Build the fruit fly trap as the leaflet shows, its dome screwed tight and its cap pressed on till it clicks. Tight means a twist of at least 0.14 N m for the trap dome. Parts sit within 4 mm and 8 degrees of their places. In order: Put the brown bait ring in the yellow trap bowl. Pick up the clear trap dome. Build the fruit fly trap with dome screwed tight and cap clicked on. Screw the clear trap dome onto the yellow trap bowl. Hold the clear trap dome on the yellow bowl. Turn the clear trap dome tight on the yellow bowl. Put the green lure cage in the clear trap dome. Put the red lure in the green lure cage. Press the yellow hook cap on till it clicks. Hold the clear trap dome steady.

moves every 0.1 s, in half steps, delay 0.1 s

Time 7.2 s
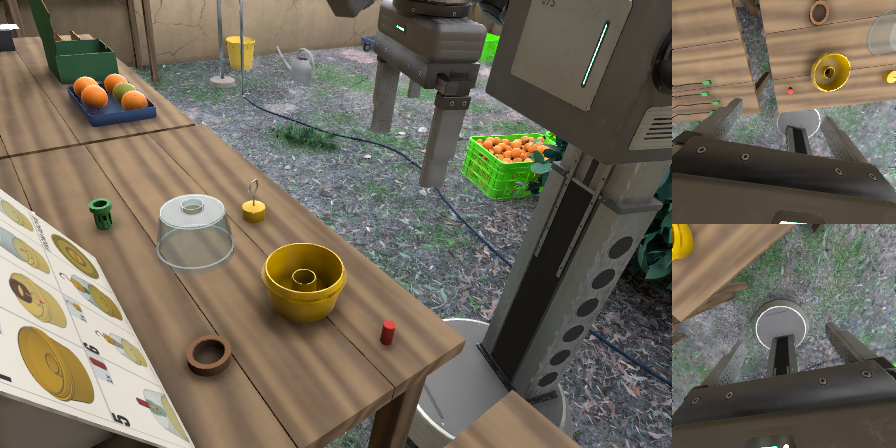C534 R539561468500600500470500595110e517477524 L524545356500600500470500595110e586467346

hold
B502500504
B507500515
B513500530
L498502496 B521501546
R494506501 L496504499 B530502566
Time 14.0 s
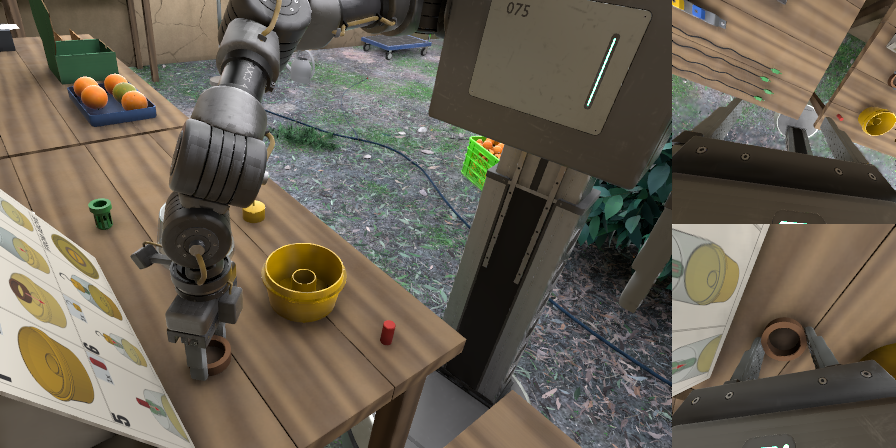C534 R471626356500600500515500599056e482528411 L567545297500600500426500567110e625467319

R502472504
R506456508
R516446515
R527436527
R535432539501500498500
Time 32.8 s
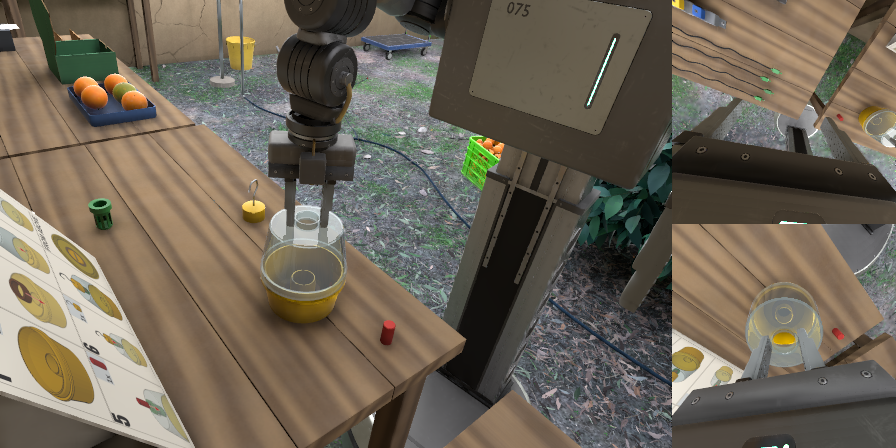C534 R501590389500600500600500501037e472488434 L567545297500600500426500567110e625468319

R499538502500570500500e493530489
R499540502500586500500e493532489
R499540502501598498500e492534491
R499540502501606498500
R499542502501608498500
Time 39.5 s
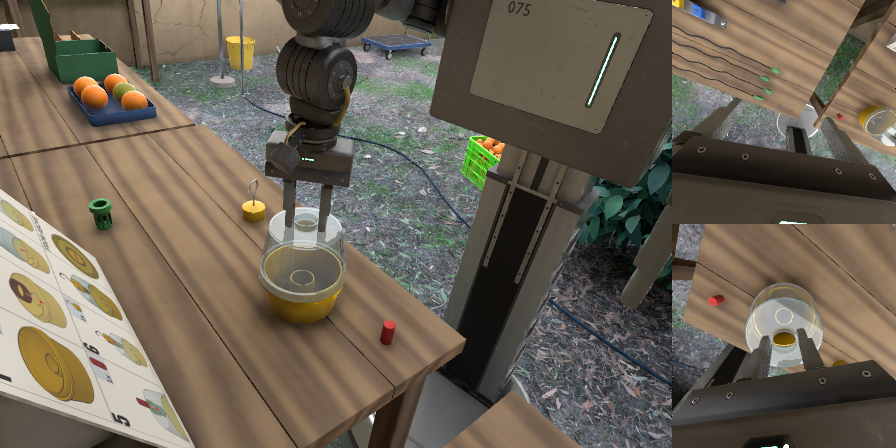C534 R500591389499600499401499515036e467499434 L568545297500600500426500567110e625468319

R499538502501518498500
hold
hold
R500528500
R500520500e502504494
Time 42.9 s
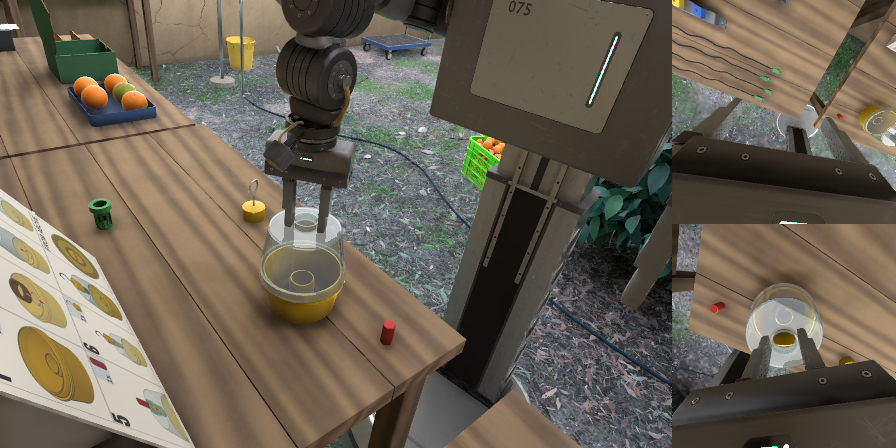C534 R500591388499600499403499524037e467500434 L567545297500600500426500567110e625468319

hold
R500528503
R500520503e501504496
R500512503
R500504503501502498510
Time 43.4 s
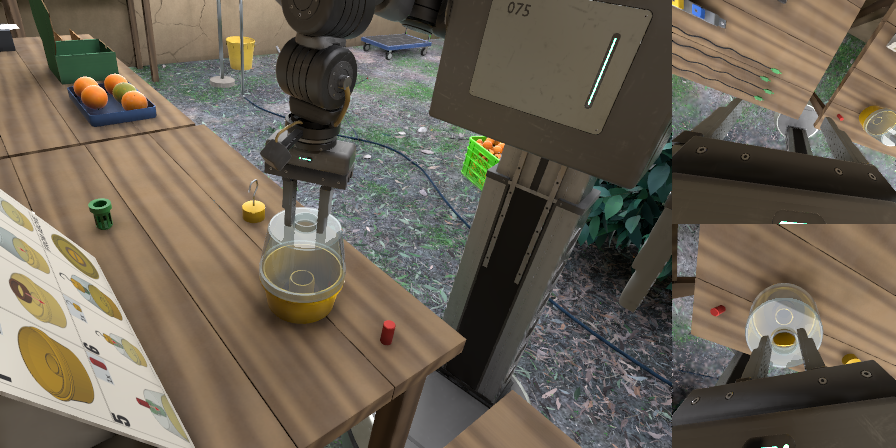C534 R500591388499600499403499525037e468499434 L567545297500600500426500567110e625468319

R502502501
R502502501501500498500
hold
R502502501500498500500
R500496500500490500500
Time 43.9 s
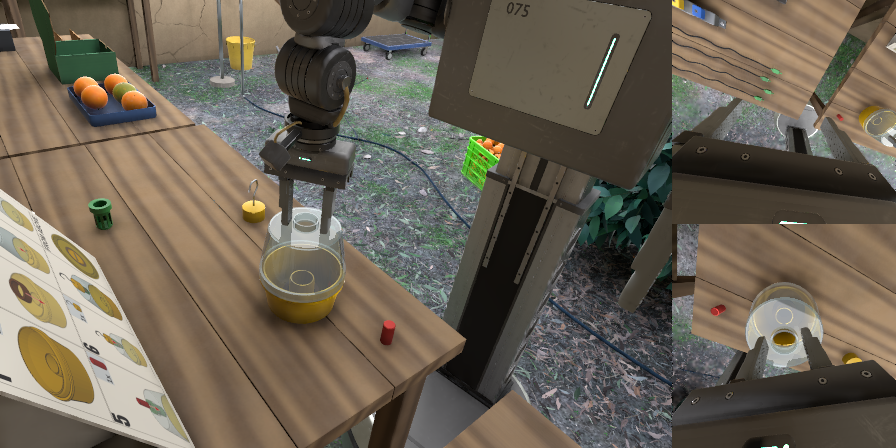C534 R500591389500600500403500525047e468499434 L567545297500600500426500567110e625468319

R500492500500476500500
R500494500500448500500
R500498500500420500500
R500500500500400500500e507486498
R500500500500394500500
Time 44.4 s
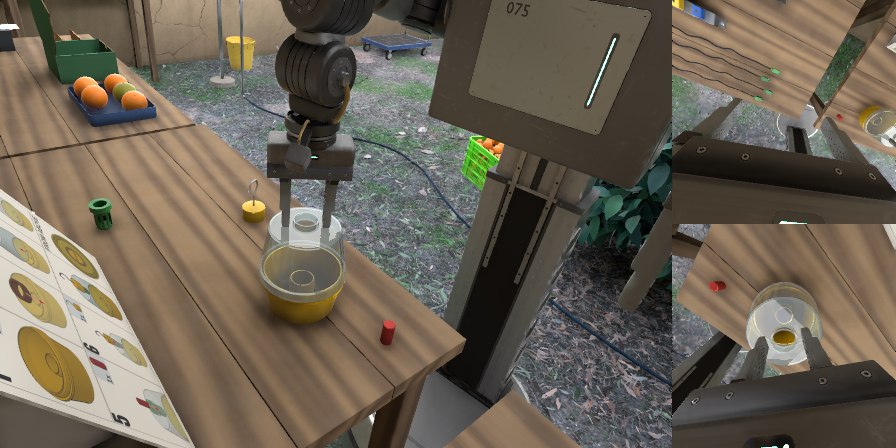C534 R500590388500600500403500474047e468497435 L567545297500600500426500567110e625468319

R500500500500390500500
R502500501500388500500
R499500502500388500500e508484496
R499500502500388500500
R500500500499390502500
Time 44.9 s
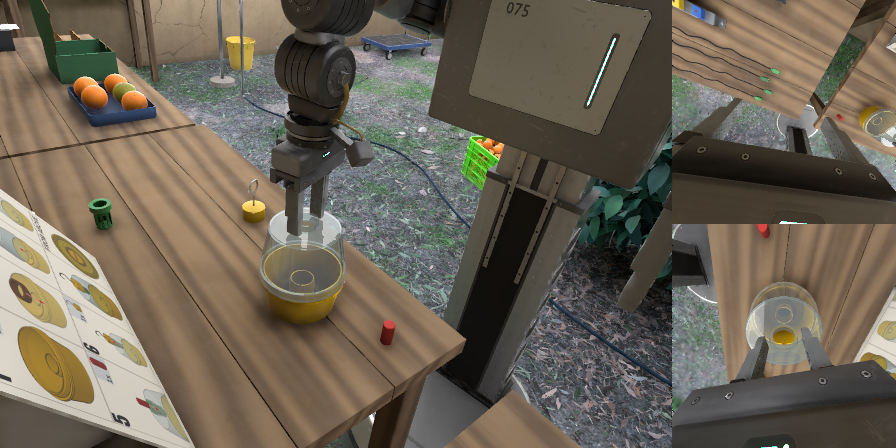C534 R500590389500600500466500406047e470493434 L567545297500600500426500567110e625467319

R502504501499396502500
R500504500500420500500
R500506500500446500481
R500504500500474500500
R500502500500490500500
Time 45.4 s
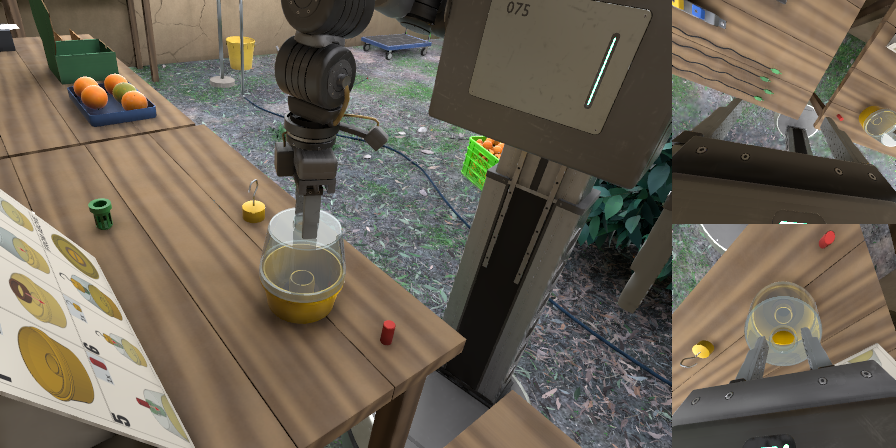C534 R500591389500600500527500404047e470493434 L567545297500600500426500567110e625468319

Re504494498
hold
hold
hold
hold
R500508500500516500500
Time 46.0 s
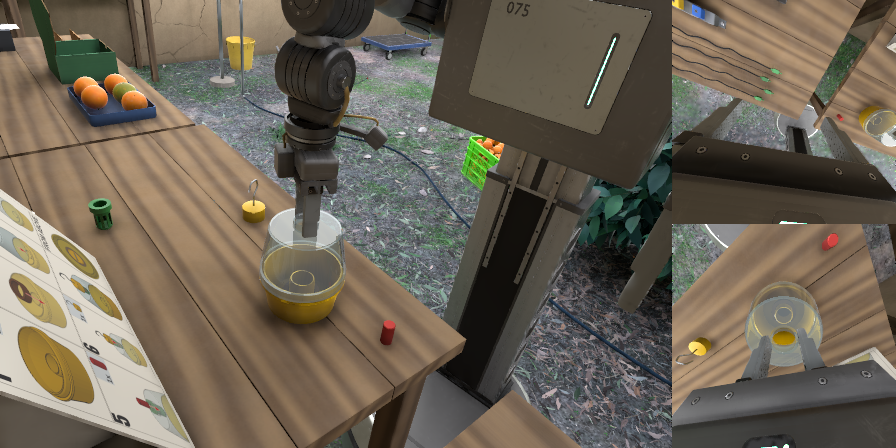C534 R500591388500600500527500404037e470492434 L567545297500600500426500567110e625468319

R500516500500534500500
R500528500500552500500
R500538500500566500500
R500540500501582498500e495532491
R500540500500598497500
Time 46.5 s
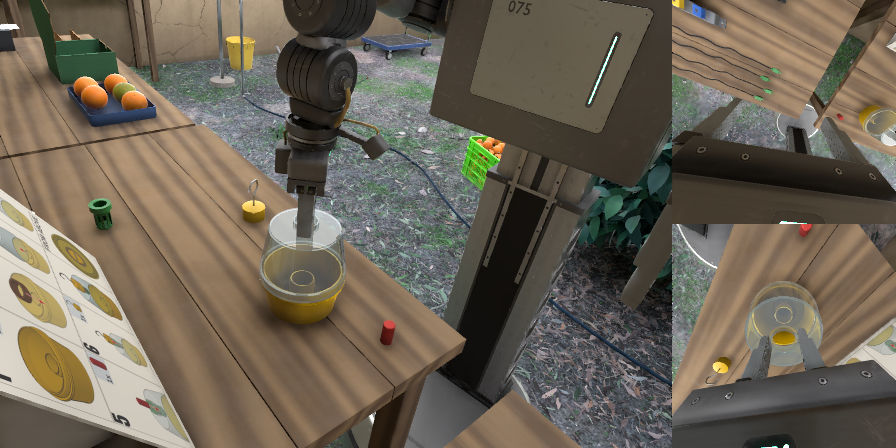C534 R500591389499600500480500402037e470494433 L568545297500600500426500567110e625468319

R500540500500608497500
R500540500498610499500
R500540500498602499500
R500540500498592499500e491536495
R500540500500578500500e496528492
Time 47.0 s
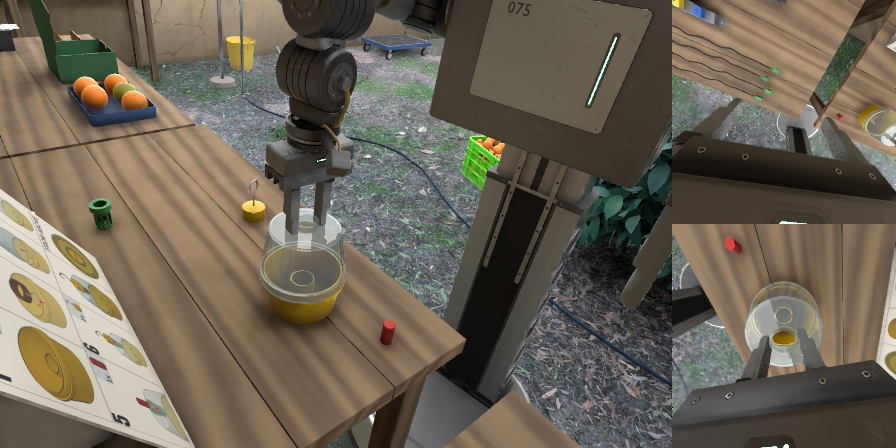C534 R500591389499600500412500453037e468498434 L567545297500600500426500567110e625468319

R500540500500566500500
R497540500500554500500
R494540501500544500500
R494540501500528500500
hold
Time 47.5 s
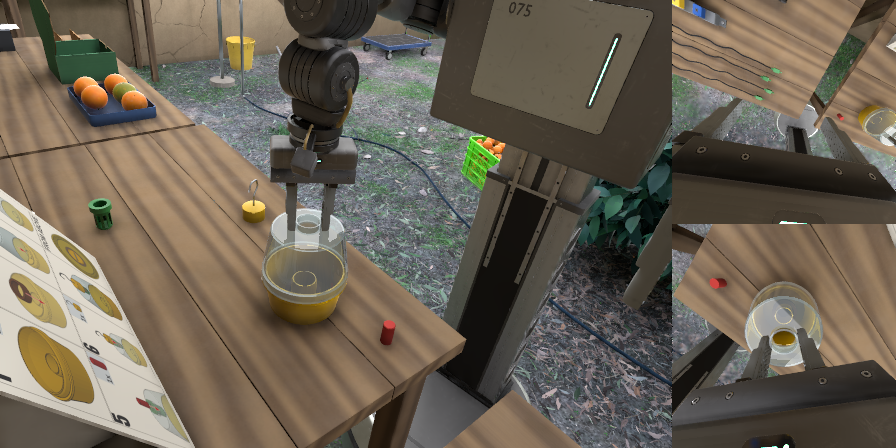C534 R501591388500600500400500491037e468499434 L568545297500600500426500567110e625468319

R493540502
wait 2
R494532501
R497522500
R500514500
R500506500503502500510
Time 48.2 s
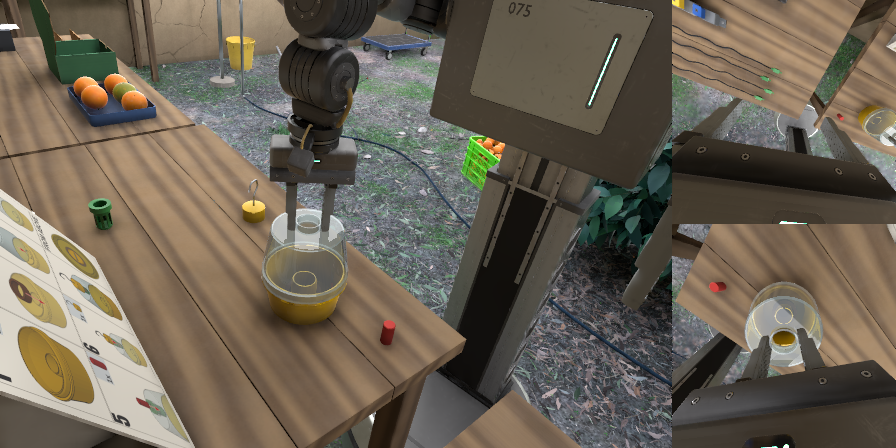C534 R501591388500600500400500492037e468499434 L567545297500600500426500567110e625468319

R500504500
R500504500500500500500
hold
hold
hold
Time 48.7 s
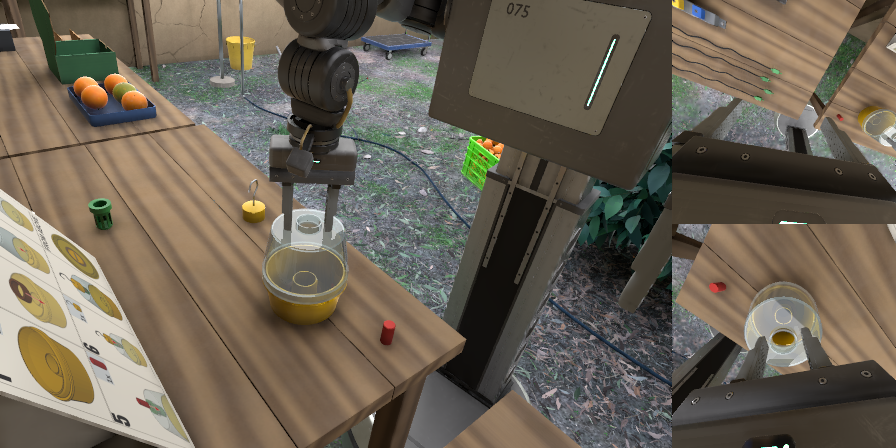C534 R501591388500600500400500492047e468499434 L567545297500600500426500567110e625468319

R499490502
R495478503
R481464508
R467462515500500500509
R450464524e489462548
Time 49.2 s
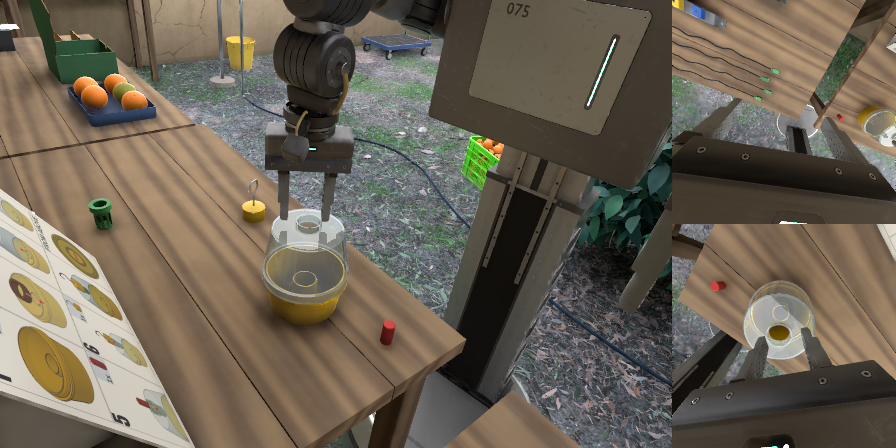C534 R497584390500600500400500492049e467495438 L567545297500600500426500567110e625468319

R435470529e491456555
R417482535e485470563
R409498539e475496565
R401512543e471514564
R398518543e473518561
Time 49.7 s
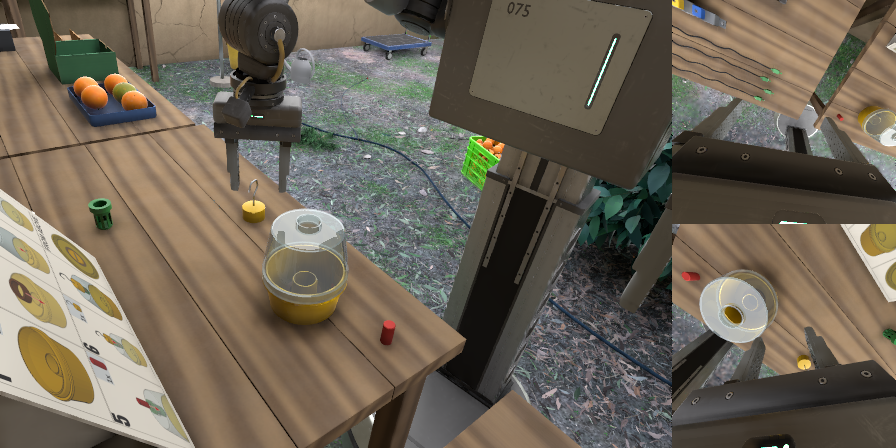C534 R477582398500600500400500492056e462490453 L567545297500600500426500567110e625468319

R398520546e477520556
R399520544e478528552
R401520543
R401520543
R401520543
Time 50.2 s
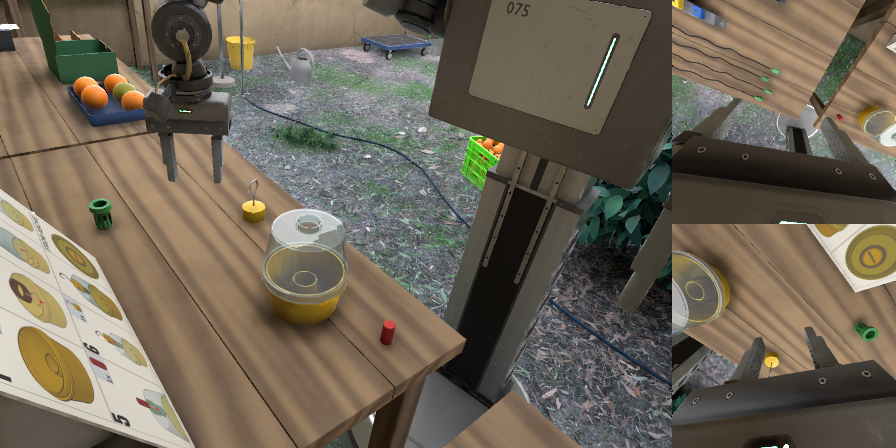C534 R452587409500600500400500492056e457496466 L567545297500600500426500567110e625468319

R401520543
R401520543
R401518543e495514509
R401520543e495520503
R405524541e494528495
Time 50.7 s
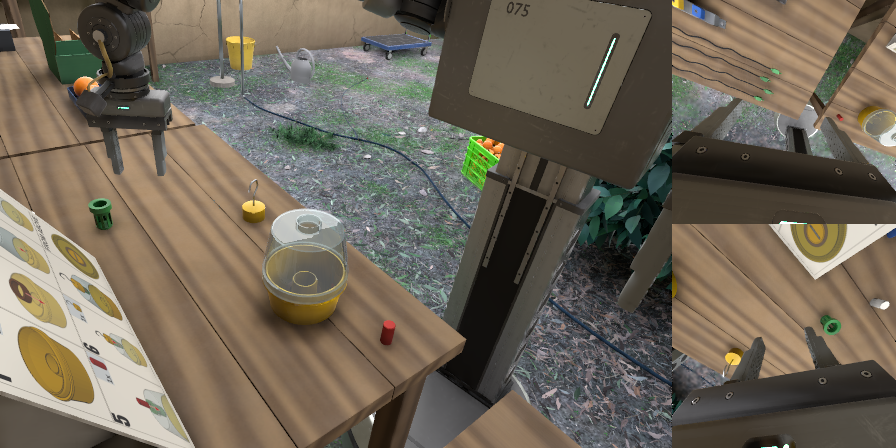C534 R424592421501600500400501492056e455501471 L567545297500600500426500567110e625468319

R410536537e492546488
R421546534
R437550526
R454546519e496548479
R471540510e496546486
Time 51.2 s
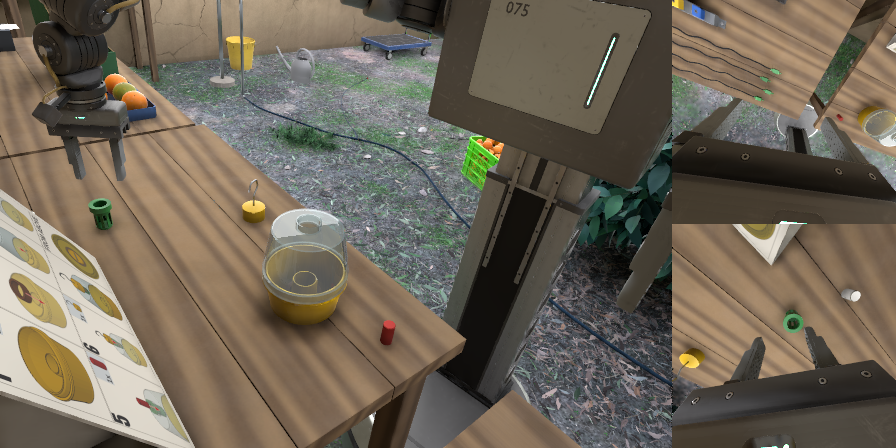C534 R408602428501600500400501492056e453513465 L567545297500600500426500567110e625468319

R484534507e498532490
R493520502
hold
hold
hold
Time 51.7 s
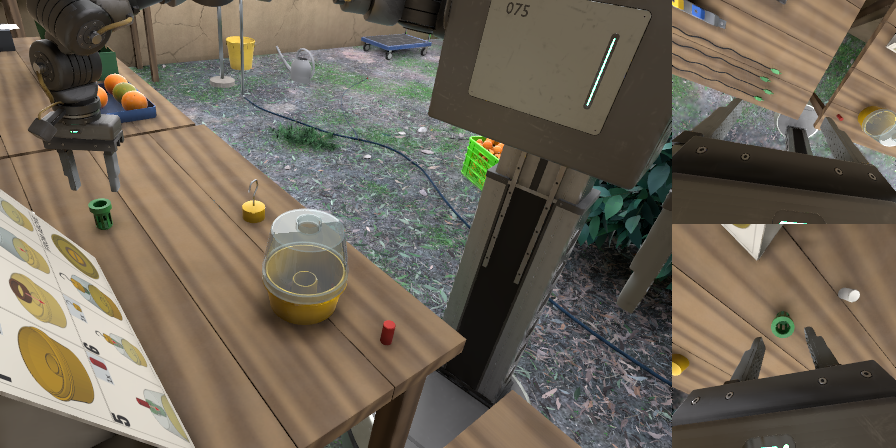C534 R406607429500600500400500492056e453517464 L567545297500600500426500567110e625468319

hold
hold
R501510498
R503522497
R503534497
R501540496e499534494
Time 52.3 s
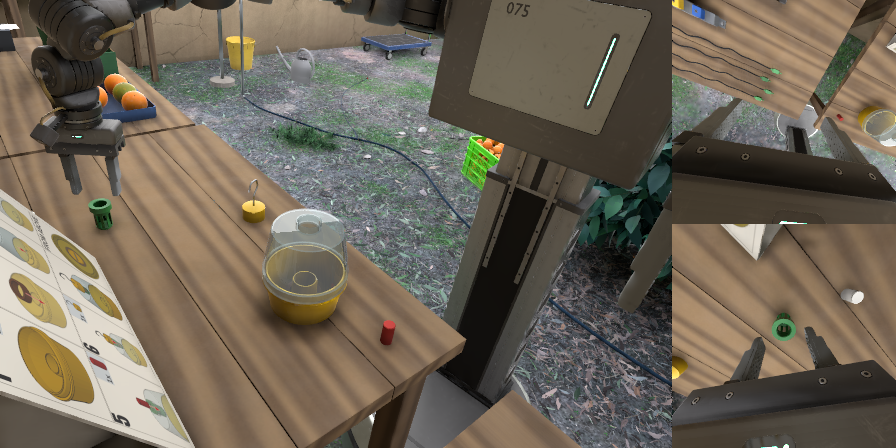C534 R406612428500600500400500492056e453520463 L567545297500600500426500567110e625468319

R501536498e500534497 Le500500500
R500528500
R500512500
R502508501
hold
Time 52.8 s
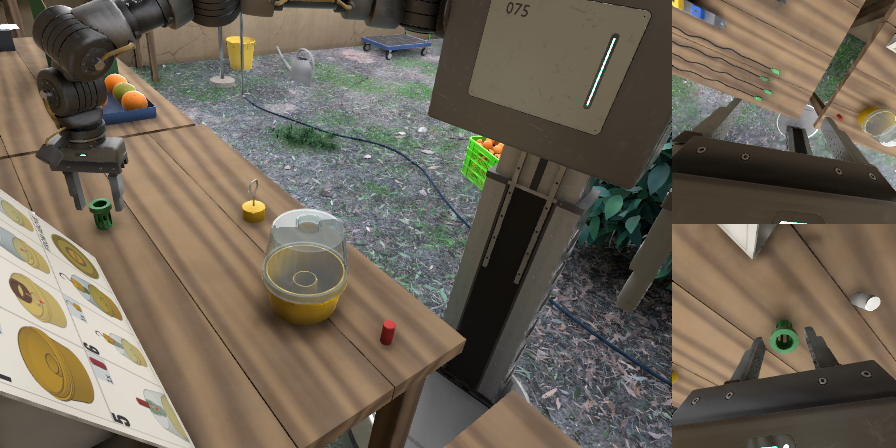C534 R406617428500600500400500492056e453525462 L567545297500600500426500567110e625468319

R500498500499500502476
R500500500
hold
hold
hold
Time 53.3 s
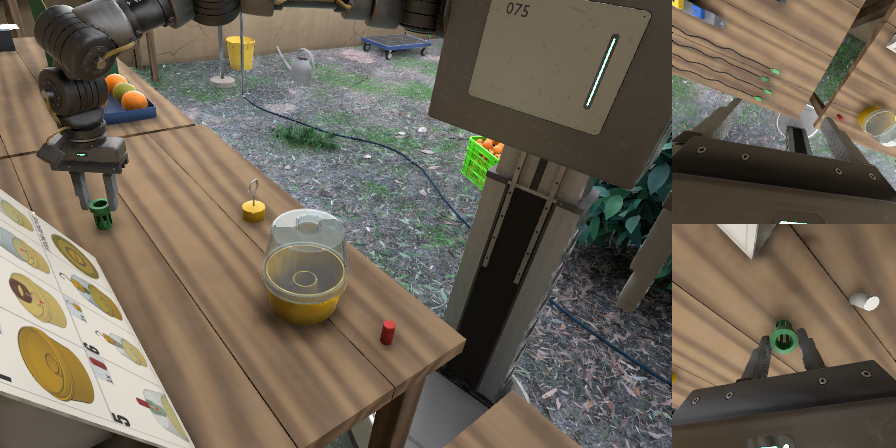C534 R406617428500600500400499492037e453525463 L567545297500600500426500567110e625468319

hold
R500498500500500500493
R500498500500500500504
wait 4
R504486498
R508470496
R520454491
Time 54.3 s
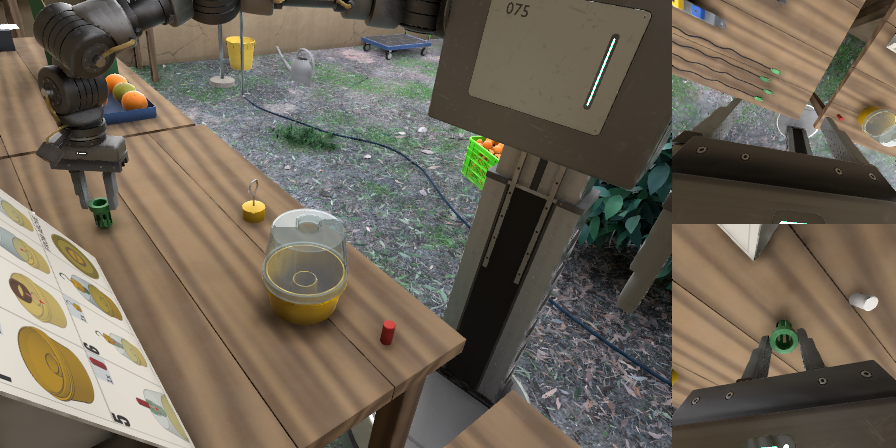C534 R407614428499600500400499492036e453523464 L567545297500600500426500567110e625468319

R537446486
R553438479
R570434472501500498500
R586440464e503450518
R597448458e507446511
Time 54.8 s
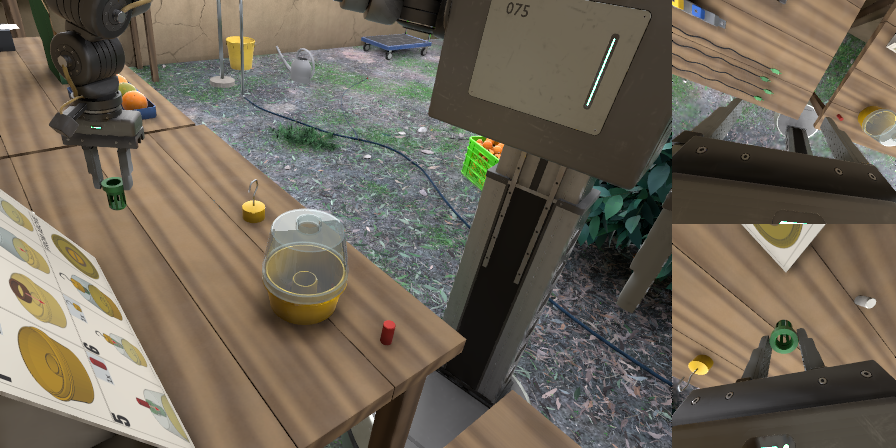C534 R421599422499600500400499492036e453512471 L567545297500600500426500567110e625468319

R604456456e507456501
R606460455e510456488
R609462455e511458480
R609462455e514454470
R606464455e518454463
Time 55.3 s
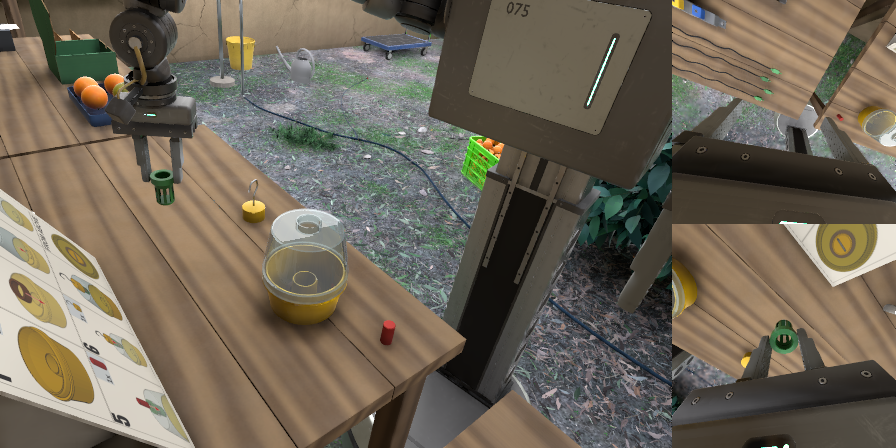C534 R450588410499600500400499492036e455501468 L567545297500600500426500567110e625468319

R608462454e520458457
R608462454e521464452
R608462454e529452446
R606462455e534450443
R608462456e537458439
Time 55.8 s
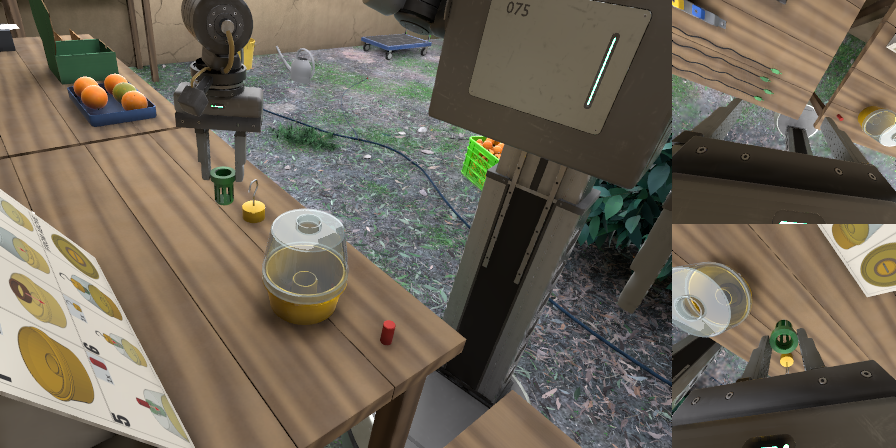C534 R477578398499600500400499493036e462489456 L567545297500600500426500567110e625468319

R604470456e534472440
R597478458e535478438
R583486465
R570492472
R549498481
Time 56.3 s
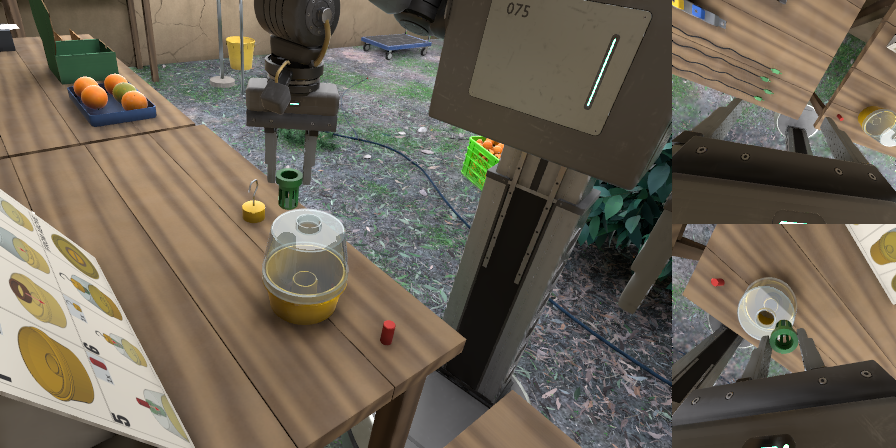C534 R498574389499600500400499492036e470484441 L567545297500600500426500567110e625468319

R534504487
R516504493
hold
hold
hold
hold
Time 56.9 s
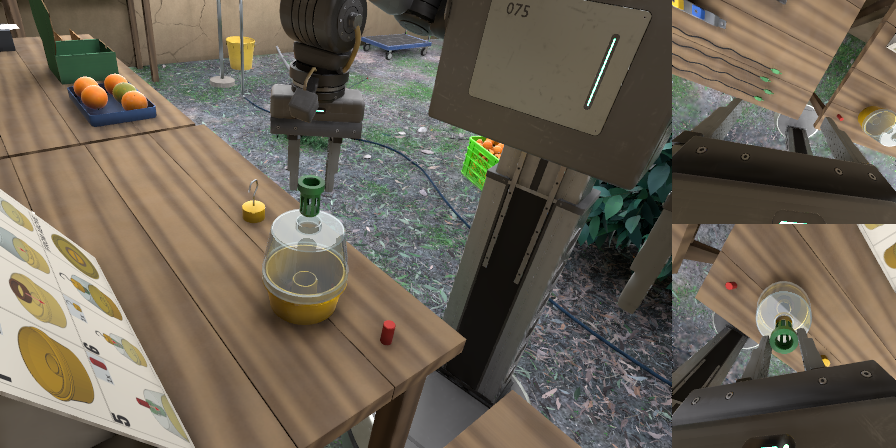C534 R501574388500600500400500492036e472484438 L567545297500600500426500567110e625468319

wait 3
R500508503
R500518503
R500524503
R502526501
R502534501
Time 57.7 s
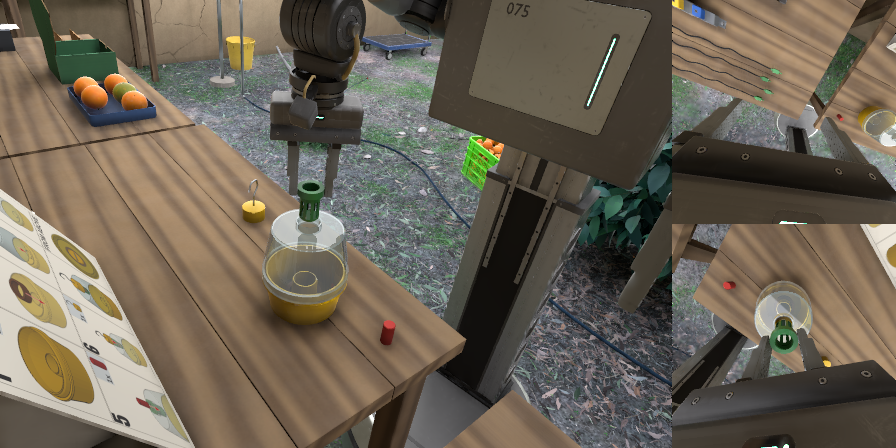C534 R501579388500600500400500492036e471487437 L567545297500600500426500567110e625468319

R500544500
R500544500
R500536500
R500520500
hold
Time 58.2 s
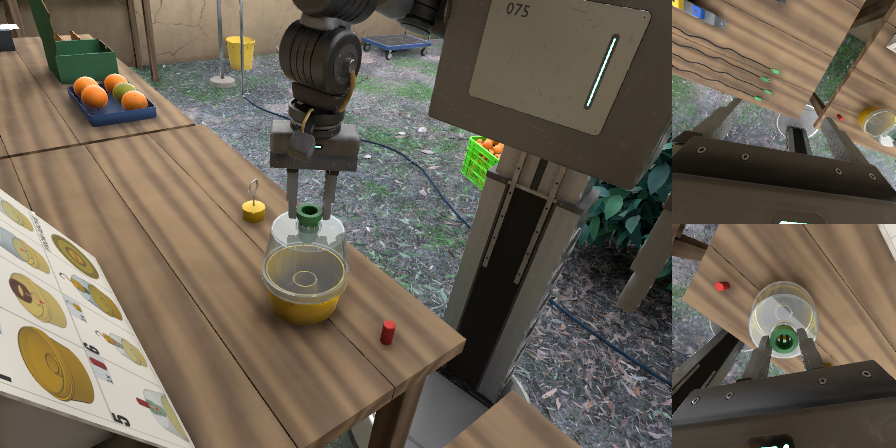C534 R501587388500600500400500492036e470494434 L567545297500600500426500567110e625468319

hold
hold
R500500500500498500510
R500500500500498500509e500496500
Re500496500
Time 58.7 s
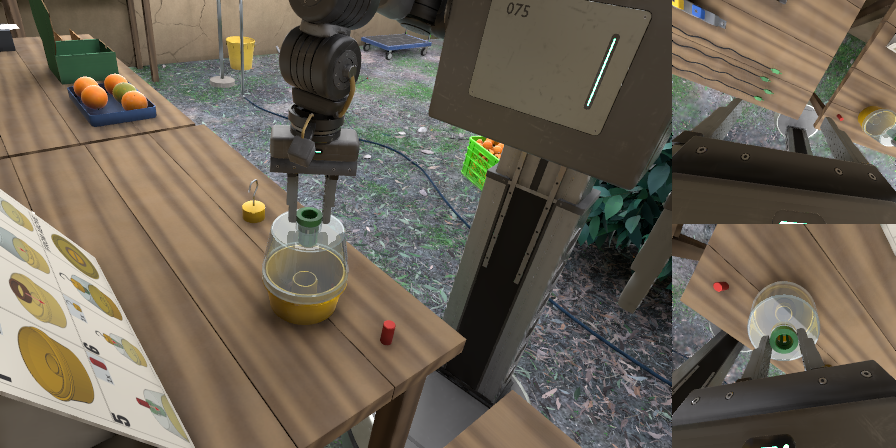C534 R501588388500600500400500492040e470494434 L567545297500600500426500567110e625468319

hold
R502494501
R503480500
R511468493
R521462486
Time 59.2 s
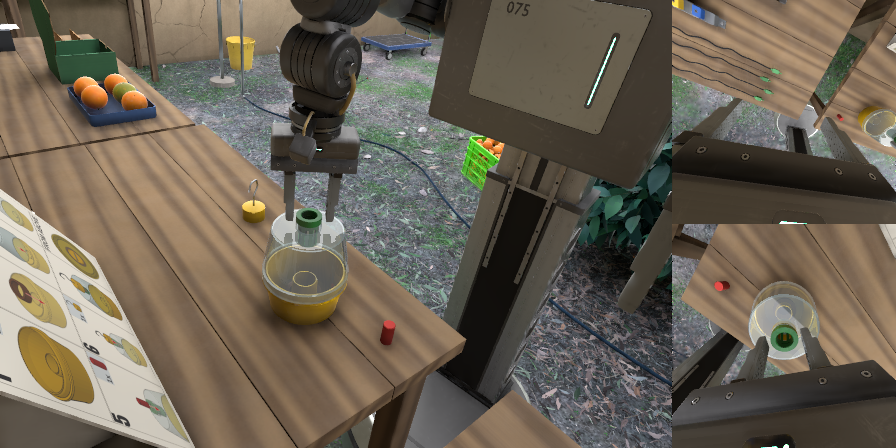C534 R502585388500600500400500492045e470491434 L567545297500600500426500567110e625468319

R536464478500500500493
R551472472e535476467
R564490462e545486449
R574516457e548506436
R578542455
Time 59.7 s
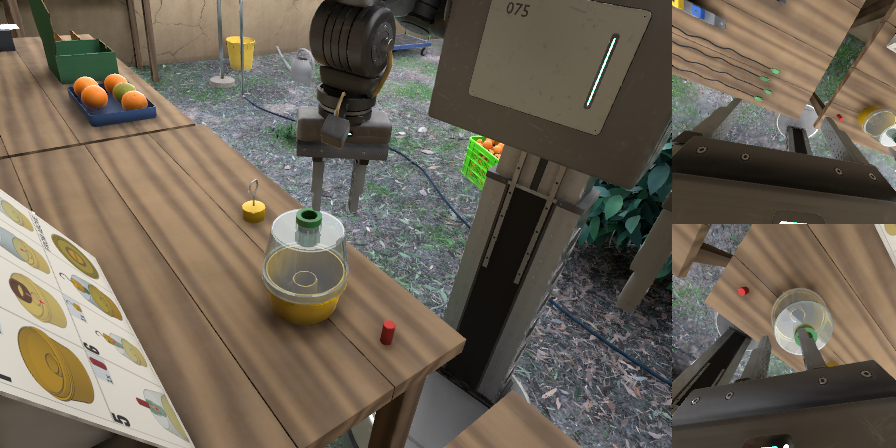C534 R515580380500600500400500492038e480487424 L567545297500600500426500567110e625468319

R574562457
R566576461
R555586467
R543584476
R531578484e525556463
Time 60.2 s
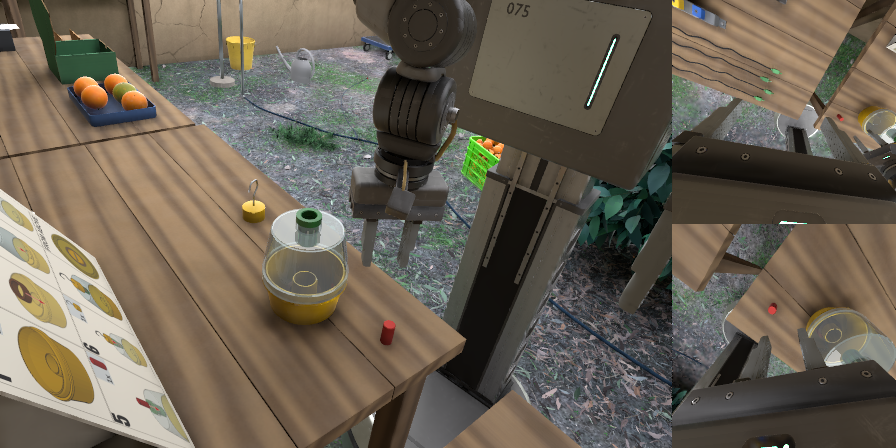C534 R530597372500600500400500492038e490502407 L567545297500600500426500567110e625468319

R519562490e517544476
R509548495e510534485
R504530498
R500514500
R500504500
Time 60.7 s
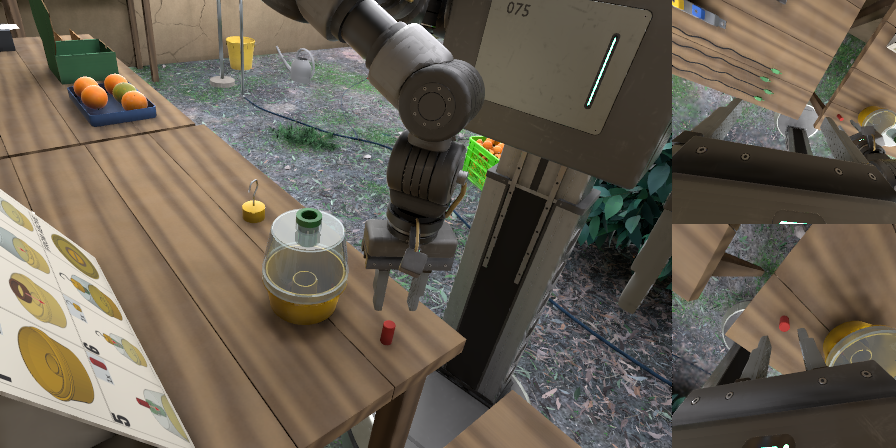C534 R534610369500600500400500492038e493510403 L567545297500600500426500567110e625468319

hold
hold
hold
R500510500
R498522499
R498536499
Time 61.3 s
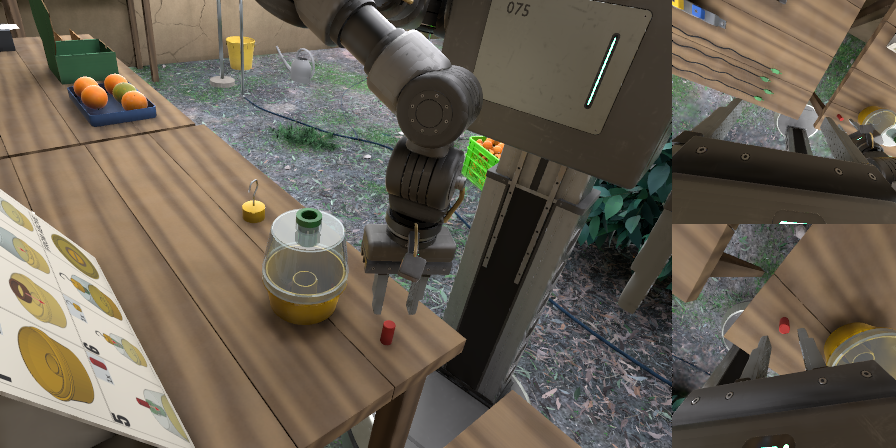C534 R534612369500600500400500491038e493512403 L567545297500600500426500567110e625468319

R497540497
R498538499
R500528500
R500514500
hold
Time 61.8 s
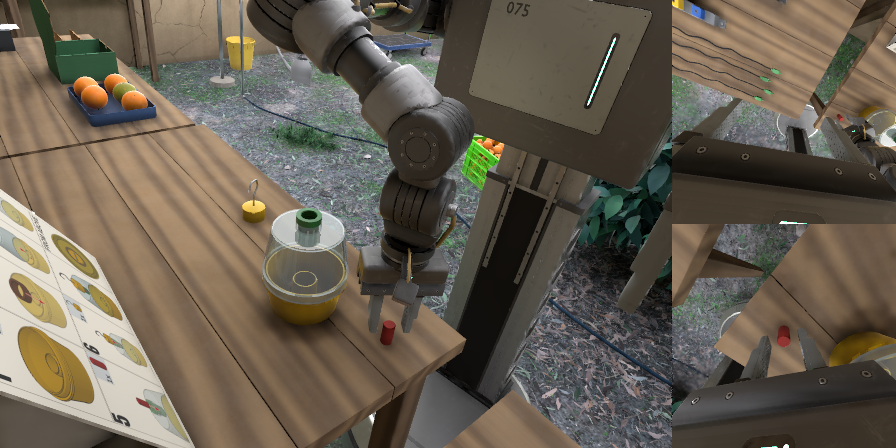C534 R533620369500600500400500491038e494518402 L567545297500600500426500567110e625468319

hold
R500500500500500500474
hold
hold
hold
hold
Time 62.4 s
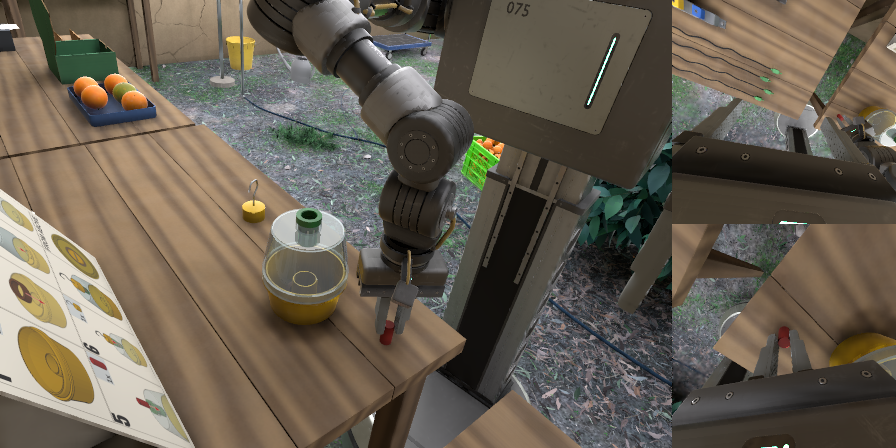C534 R533620369500600500400500491017e494518402 L567545297500600500426500567110e625468319

hold
R502500501500500500494
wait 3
R499484502
R499466502
R497444500e495452509
R496428502e494440513
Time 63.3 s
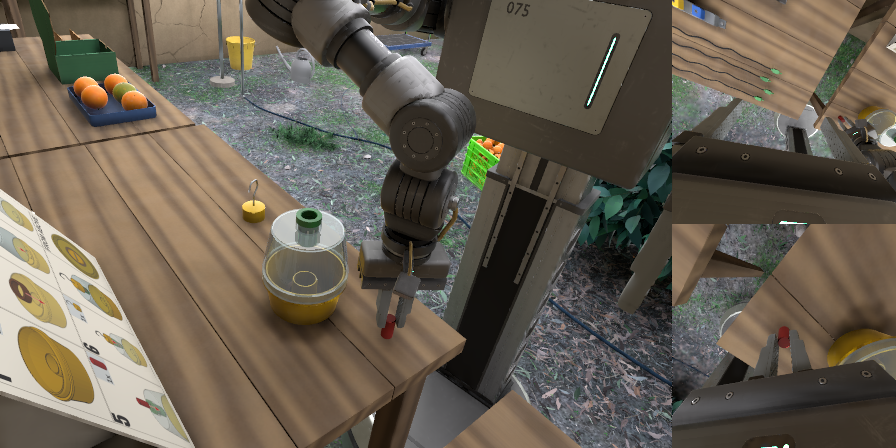C534 R533614369500600500400500492017e493514403 L567545297500600500426500567110e625468319

R489408507e489426522
R483396512e481422533
R468392520e473418545
R456400529e466424557
R440412536e457432568
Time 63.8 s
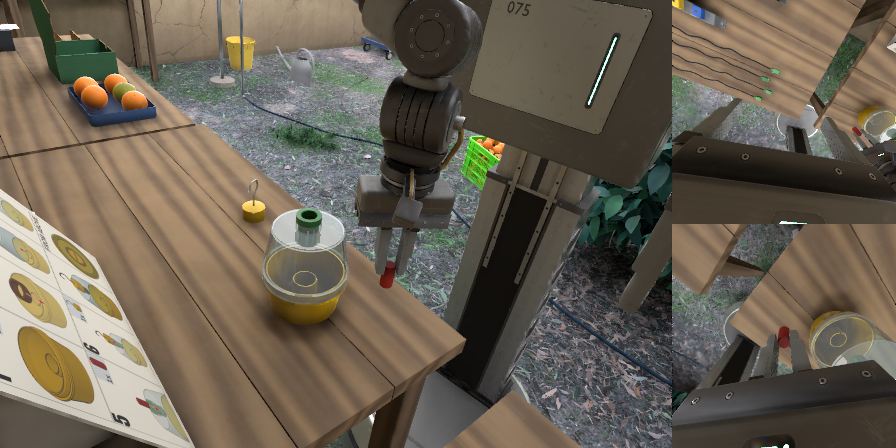C534 R527589373500600499400500492017e488494412 L567545297500600500426500567110e625468319

R429424543e452444577
R421440549e449456582
R420458551e451472579
R425472544e456482570
R438484537e466490557
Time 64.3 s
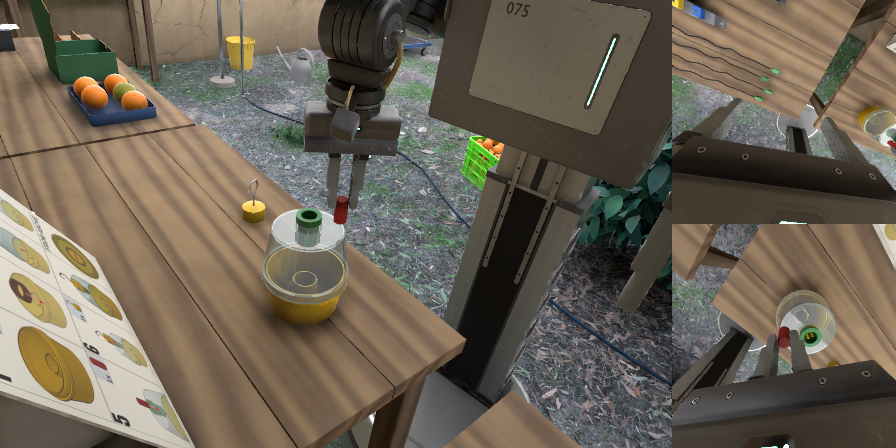C534 R507575385500600500400500492017e475484432 L567545297500600500426500567110e625468319

R456494526
R470502517
R485502509
hold
hold
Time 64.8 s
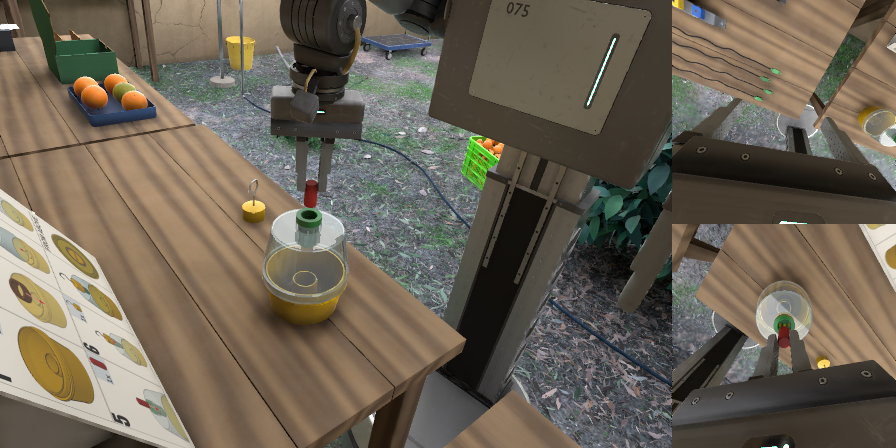C534 R501575388500600500400500492017e472484438 L567545297500600500426500567110e625468319

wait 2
R500512497
R500522497
R500530497
R500532500
R500536500
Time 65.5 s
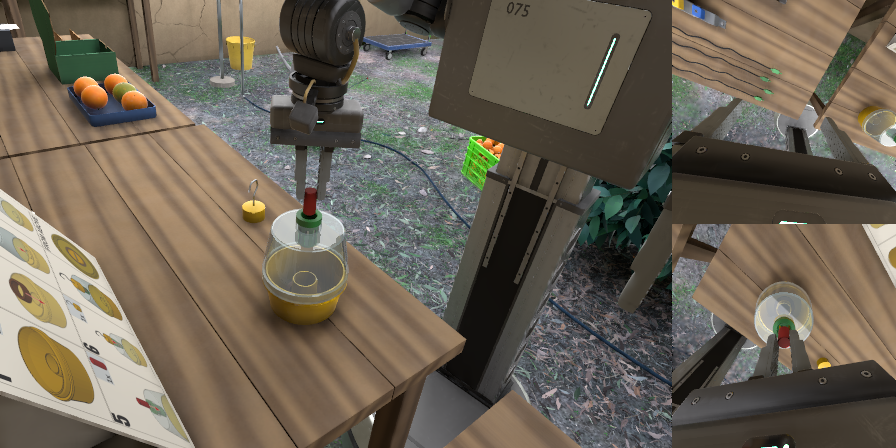C534 R501579388500600500400500492017e471488436 L567545297500600500426500567110e625468319

R502538501
R500526500
hold
hold
hold
